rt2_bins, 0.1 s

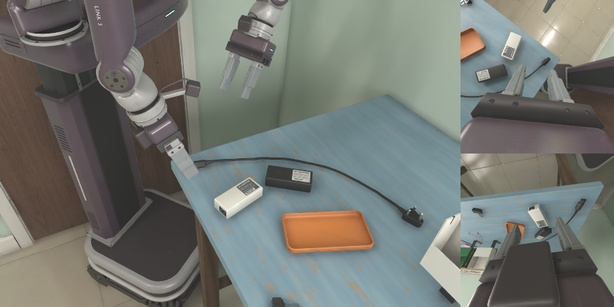R 364 -219 161, 30 20 -93, -81 57 -14, 74. L 369 -3 210, -11 -56 -82, -99 17 2, 46. Camera 706 -662 666, -35 66 -66, 88 47 0

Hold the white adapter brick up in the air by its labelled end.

0 139 138 121 112 138 133 54 124 128 118 136 125 112 130
